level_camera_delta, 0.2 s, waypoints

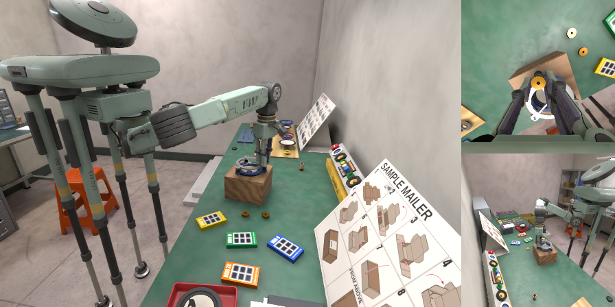R 121 375 810, -1 100 0, -74 0 -67, 24. Base. Camera 533, -1 40 92, 100 2 0

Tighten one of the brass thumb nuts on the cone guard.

R502500500500554499494 B500500500
